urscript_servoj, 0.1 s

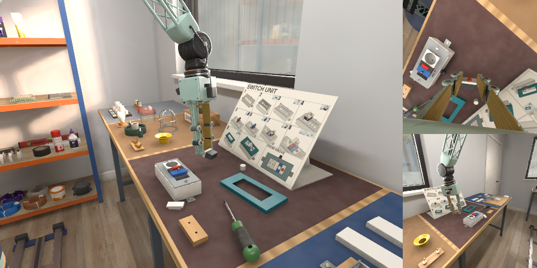R joints -1 38 104 -15 40 73, 784 -40 78, -2 -16 -99, 87 48 -9, 46. Torso joints 92. Base. Camera 412 -710 390, 45 83 -33, 87 -48 -3
servoj([-0.0191, 0.6619, 1.8174, -0.2557, 0.6977, 1.2799])
rq_move(188)
set_torso([0.092])
set_base([0.000, 0.000, 0.0000])

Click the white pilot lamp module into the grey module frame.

servoj([0.0949, 0.6693, 1.7475, 0.0093, 0.8963, 1.0503])
rq_move(220)
set_base([0.000, 0.000, 0.0004])
